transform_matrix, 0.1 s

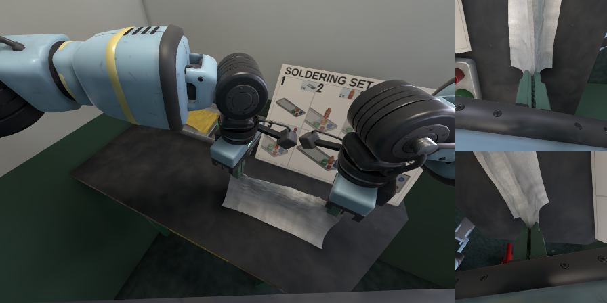R 344 -219 108, -7 -13 -99, 80 -60 2, 2. L 437 -31 107, 0 -3 -100, -82 57 -2, 2. Base. Camera 216 -3 431, 66 -2 -75, -3 -100 0
right matrix: 0.601 0.797 -0.068 0.344 0.787 -0.604 -0.129 -0.219 -0.143 0.024 -0.989 0.108; gripper: 0.002
left matrix: -0.575 -0.818 0.000 0.437 -0.818 0.574 -0.031 -0.031 0.025 -0.018 -1.000 0.107; gripper: 0.002
base: 0.000 0.000 0.000

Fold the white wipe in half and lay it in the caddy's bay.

right matrix: 0.582 0.813 0.015 0.376 0.810 -0.577 -0.105 -0.182 -0.077 0.074 -0.994 0.126; gripper: 0.000
left matrix: -0.546 -0.835 0.062 0.469 -0.838 0.545 -0.031 0.006 -0.008 -0.069 -0.998 0.125; gripper: 0.000
